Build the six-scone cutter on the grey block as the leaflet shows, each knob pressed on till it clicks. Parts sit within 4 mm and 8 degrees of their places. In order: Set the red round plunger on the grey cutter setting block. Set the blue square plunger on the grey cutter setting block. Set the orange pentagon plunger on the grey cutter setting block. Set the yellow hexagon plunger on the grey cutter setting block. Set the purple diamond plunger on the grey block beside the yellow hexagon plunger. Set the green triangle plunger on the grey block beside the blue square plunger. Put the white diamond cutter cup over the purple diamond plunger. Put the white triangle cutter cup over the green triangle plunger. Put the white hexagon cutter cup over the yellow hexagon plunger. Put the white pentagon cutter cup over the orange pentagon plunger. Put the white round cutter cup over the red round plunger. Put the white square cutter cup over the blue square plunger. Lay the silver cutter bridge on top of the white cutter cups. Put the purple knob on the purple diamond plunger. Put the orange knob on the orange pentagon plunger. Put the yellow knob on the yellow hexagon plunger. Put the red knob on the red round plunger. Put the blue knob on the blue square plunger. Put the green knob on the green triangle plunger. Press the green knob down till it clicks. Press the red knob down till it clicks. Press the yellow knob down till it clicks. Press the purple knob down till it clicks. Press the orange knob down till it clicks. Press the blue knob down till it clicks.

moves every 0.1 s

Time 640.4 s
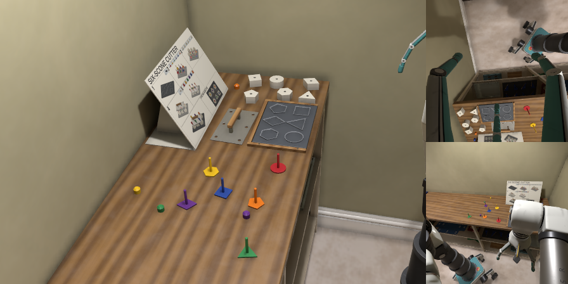C536 R653697593500600500420500439175t500404700i583548700m417548700e736635566

R500499498
R499499498
R497499496499500501500
R494499492498500503500
R490500487496500505500
R486500482495500508500
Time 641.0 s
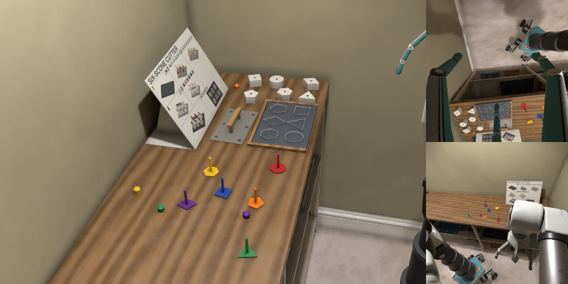C536 R650697590496600497421495440175t500404700i583548700m417548700e736635565

R481499478493500511500
R476497474491500513500
R472495470490502515500e509491486
R468492467488503517500e510489485
R465487466486505519500e511486483
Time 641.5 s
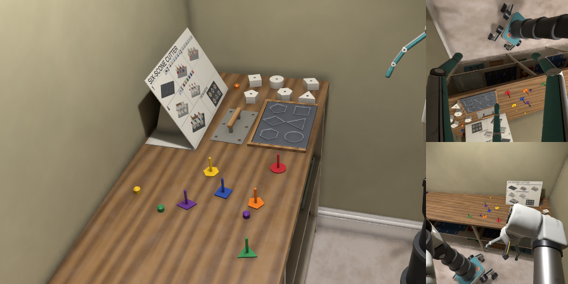C536 R637695577474595482423469444175t500404700i583548700m417548700e739633562

R462481467485508521500e512486481
R460475470484511522500e511483480
R458470475483514523500e509479480
R457465482482518523500e508477480
R457462493482522522500e508475480
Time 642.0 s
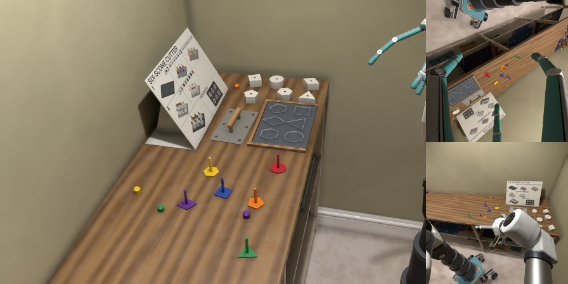C536 R616682565440574469431433472175t500404700i583548700m417548700e742626555

R460462505481526520500e506473481
R464465519481531518500e504470481
R470470533481535515500e502467482
R478479546482539512500e499467484
R488490557483541508500e497468487
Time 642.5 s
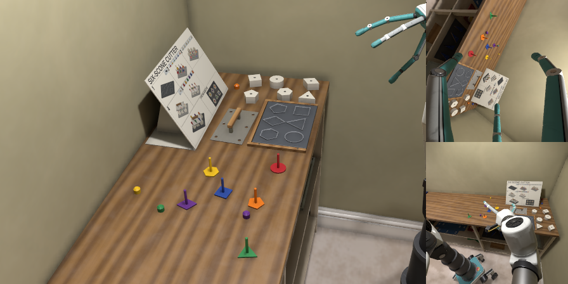C536 R601667579414550490450418526175t500404700i583548700m417548700e743613549

R497501565485542505500e497477492
R505508569488540504500e498492498
R508510569492535505500e503514504
R507509566496530506500e506534511
R505508563498526504500e505547516
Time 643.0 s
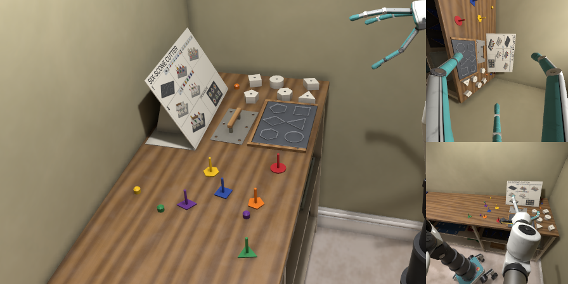C536 R603670613416544531480422559175t500404700i583548700m417548700e741610550

R505508558497525500500e502548519
R507511548494524495500e497543520
R511512537492522491500e494537519
R513515525489520489500e493530518
R513517512487516486500e492523518
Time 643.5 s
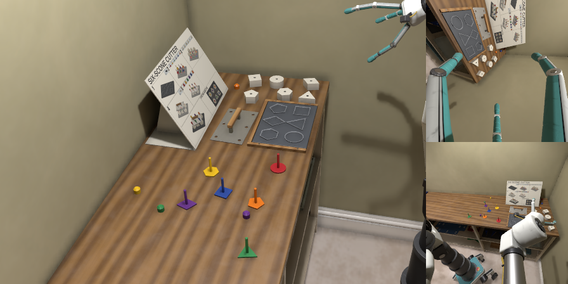C536 R610678633435557550495431572175t500404700i583548700m417548700e740628559

R513520499486512484500e490519518
R512522488485508483500e489517517
R513522479484505482500
R514521472483504482500
R515519468482503483500
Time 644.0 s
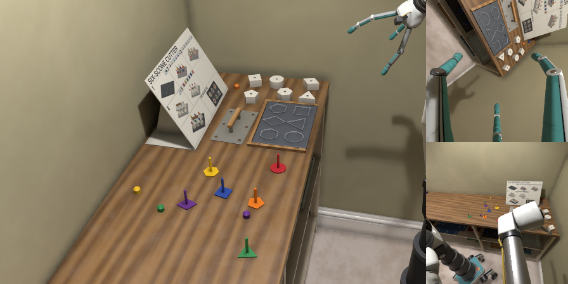C536 R618690626458582539489453588175t500404700i583548700m417548700e735636567

R516517465481503483500
R517514464481504484500
R518511465482504484500
R518508467484504485500
R518505469486503486500
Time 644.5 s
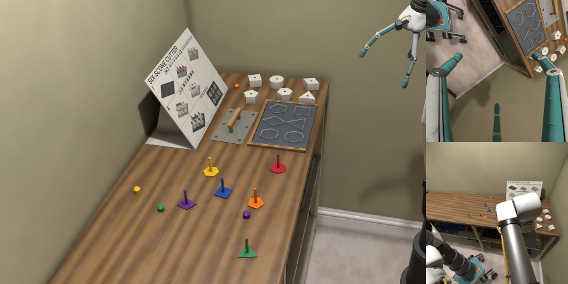C536 R628697610481597515486482597175t500404700i583548700m417548700e728641574

R516502472488503487500
R515499476490502488500
R512498480491501490500
R510497484493501492500
R508497488495501494500
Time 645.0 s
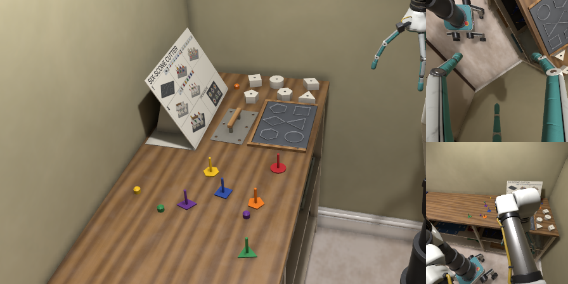C536 R635697600497600502487498599175t500404700i583548700m417548700e724643578

R505498491497500496500
hold
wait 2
Re504487497
Re504487497
R500498498e505488497
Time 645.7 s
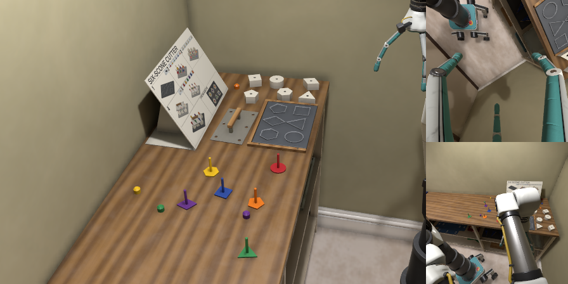C536 R636697598500600500487500599175t500404700i583548700m417548700e723643579

R499497497e505488497
Re505490497
hold
hold
R500499498
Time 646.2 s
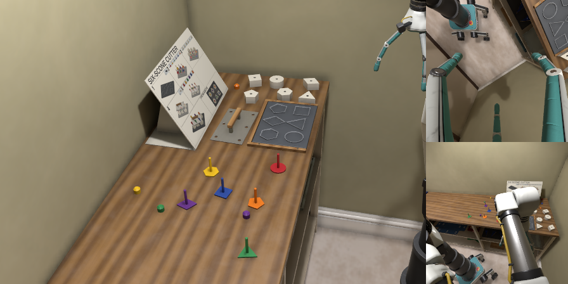C536 R636697598500600500487500599175t500404700i583548700m417548700e724640578

hold
R498499497t500503500i497498500m503498500
R489503496t500509500i492496500m508496500
R477508494t500512500i490494500m510494500
R462515491t500511500i490494500m510494500
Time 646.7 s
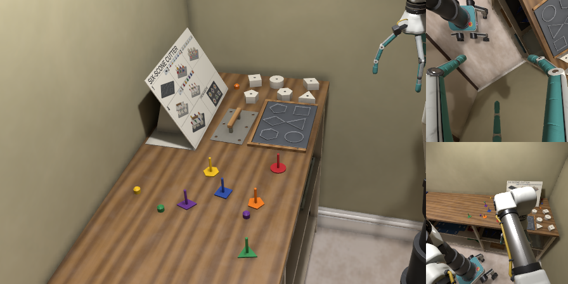C536 R631699597500600500487500599157t500415700i574543700m426543700e721641581

R451520489t500511500i491494500m510494500
R445523487t500511500i491495500m510495500
R443523486t500511500i490495500m510495500
R443523486t500511500i490495500m510494500
R444523486t500511500i490494500m509494500
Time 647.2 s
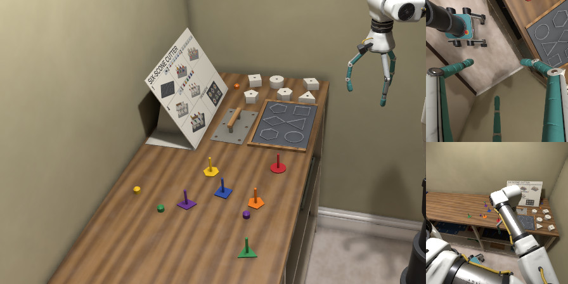C536 R606710592500600500487501599121t500433700i558534700m442533700e698651593

R444523487t500511500i490494500m510494500
R444523487t500511500i490494500m510494500
R444523486t500511500i490494500m510494500e447518508
R443523486t500512500i490494500m510494500e447516505
R443523486501500500500t500512500i490494500m510494500
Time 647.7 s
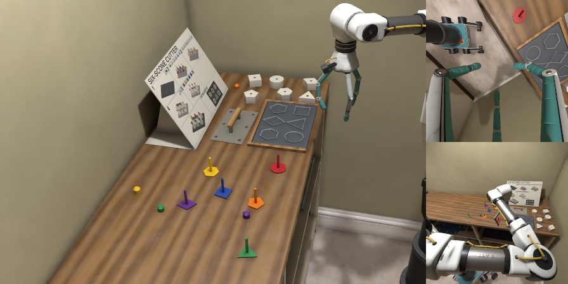C536 R581720586500600499487501599084t500452700i542524700m458524700e673660599

R444523487t500512500i490494500m510494500
R444523487t500512500i490494500m511494500
R444523487t500512500i489494500m511494500
R444523487t500513500i489494500m511494500
R444524486t500513500i489494500m511494500
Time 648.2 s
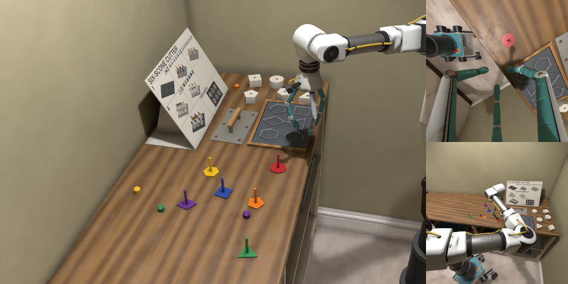C536 R555732581501600500487500599045t500473700i526515700m475515700e647668596

R445523487t500512500i489494500m511494500e452510486
R449524488t500506498i492495498m508496498e455508485
R458523490t500520493i476486490m524486490
R470523492t500501500i498499500m501499500
R483520495t500510497i488493496m512493496
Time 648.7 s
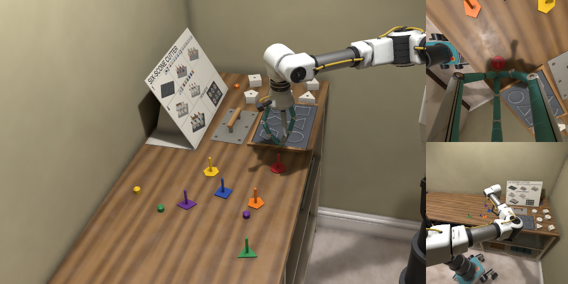C536 R536743577501600500487500599008t500488697i509505696m491505696e627672589

R493515497t500491504i510506505m490506505
R499508499
hold
hold
Rt500499500
hold
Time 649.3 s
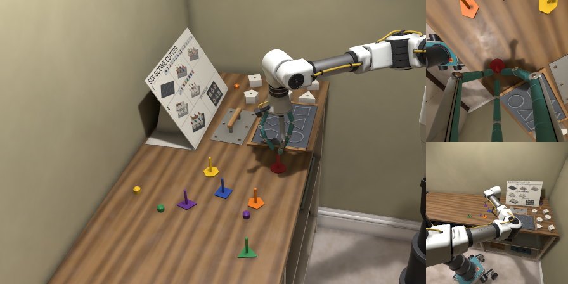C536 R535746577500600500487500599023t500482700i516509700m485509700e626674588

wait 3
Re500501501
Re500503502
hold
R499498499e500504502
R499497499e499505502
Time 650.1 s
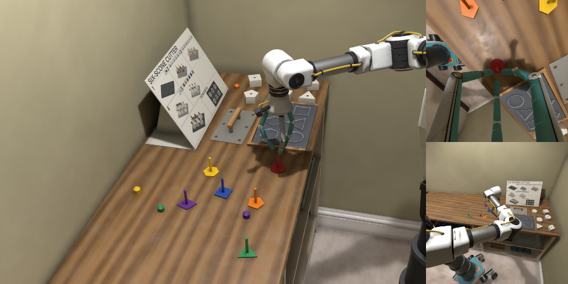C536 R535746577500600500487500599023t500482700i516509700m485509700e626675589

Re500507502
Re500508503
Re500508503
Re500509503
Re499509503
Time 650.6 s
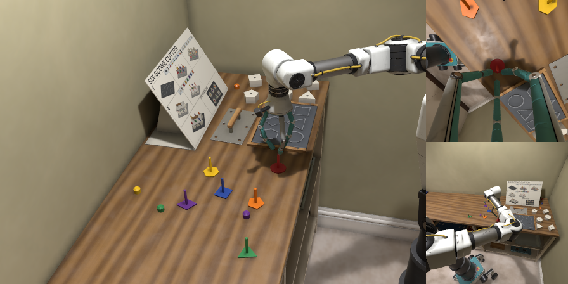C536 R535746577500600500487500599023t500482700i516509700m485509700e626678590

Re499510503
Re499511504
Re499512504
Re498512504
Re498513504
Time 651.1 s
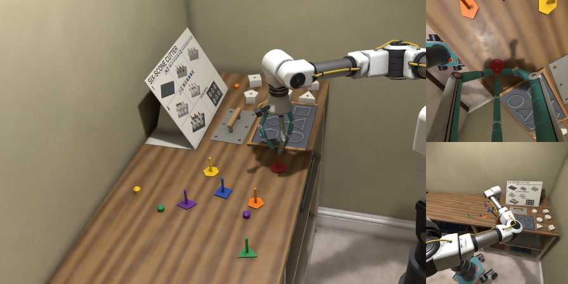C536 R535746577500600500487500599023t500482700i516509700m485509700e625683591

Re498513505
R500498499e498514505
Re497514505
Re497515505
Re496515505
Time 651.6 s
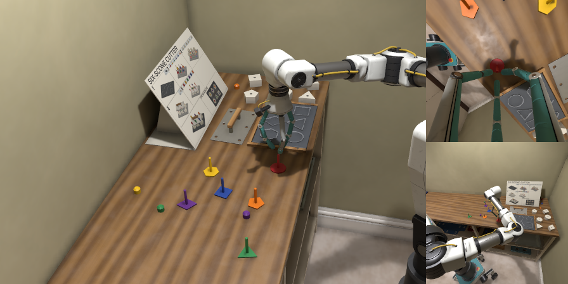C536 R535746577500600500487500599023t500482700i516509700m485509700e624690594

Re496515505
Re496514505
Re496514505
Re496514505
Re496514506
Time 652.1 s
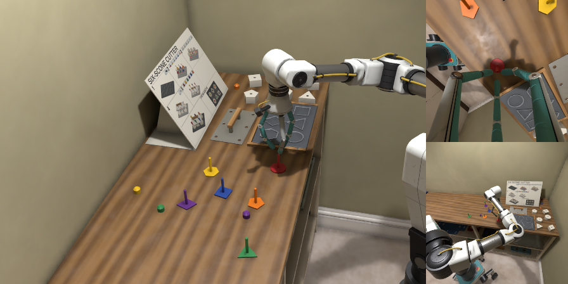C536 R535745577500600500487500599023t500482700i516509700m485509700e622696596

Re495514506
Re495514506
R500498498e494514506
Re494515506
Re494515507
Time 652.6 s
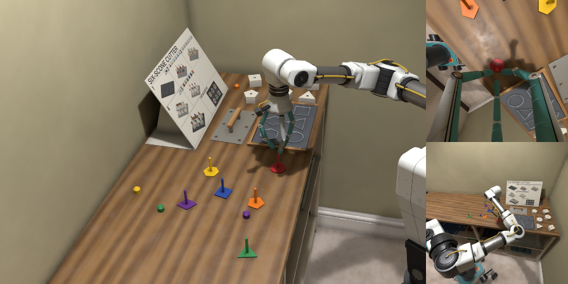C536 R535745577500600500487500599023t500482700i516509700m485509700e619702598

Re493515507
Re493515507
Re493514507
Re493512508
Re494509509
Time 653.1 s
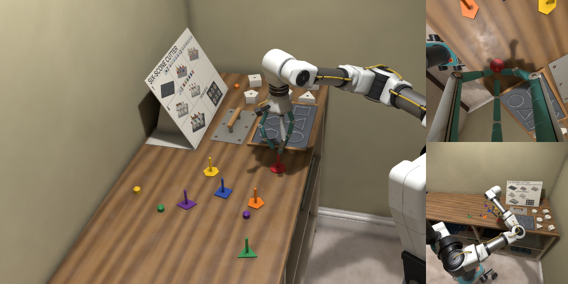C536 R535745577500600500487500599023t500482700i516509700m485509700e616708602

Re495506510
Re496504510
Re496504510
Re496504510
R500500498e496505510
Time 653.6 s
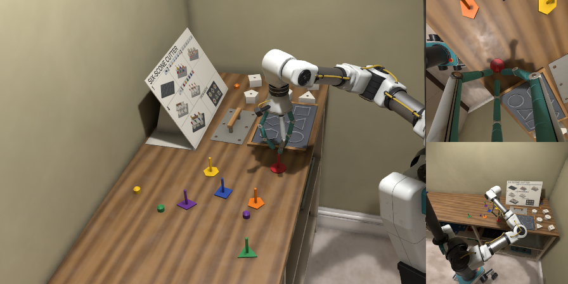C536 R535745577500600500487500599023t500482700i516509700m485509700e613710606

Re495506510
Re496506509
Re496504508
R500499499e497503507
Re498504506
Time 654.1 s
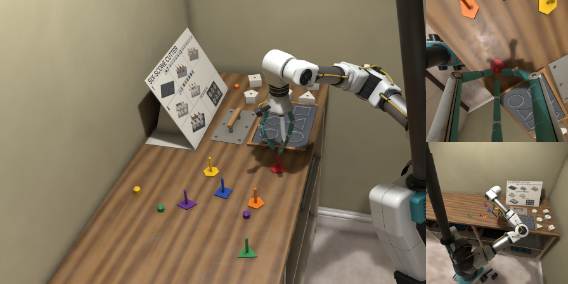C536 R535746577500600500487500599023t500482700i516509700m485509700e611711610

Re498504505
Re498504505
hold
R499501499e499504504
Re499503504
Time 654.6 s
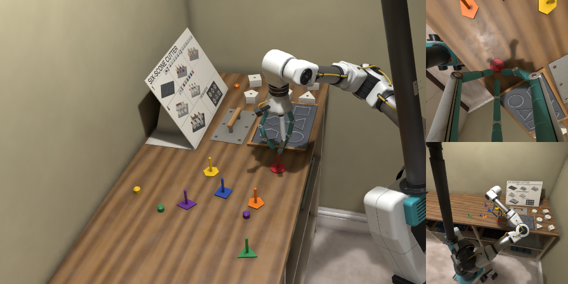C536 R535745577500600500487500599023t500482700i516509700m485509700e610712611

hold
hold
Re500503502
hold
hold
